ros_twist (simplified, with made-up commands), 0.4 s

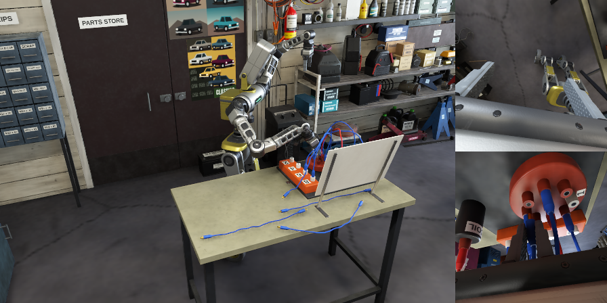R 539 -131 153, 41 32 -85, -64 77 -2, 14. L 325 360 520, 0 0 -100, 0 -100 0, 110. Base. Camera 904 -2089 1151, -39 80 -45, 91 42 -4

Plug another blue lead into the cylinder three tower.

right_twist: {linear: {x: 0.001, y: 0.002, z: -0.027}, angular: {x: 0.00, y: 0.00, z: 0.00}}
right_gripper: {position: 0.000}
left_twist: {linear: {x: 0.000, y: 0.000, z: 0.000}, angular: {x: 0.00, y: 0.00, z: 0.00}}
left_gripper: {position: 0.110}
cmd_vel: {linear: {x: 0.000, y: 0.000}, angular: {z: 0.000}}
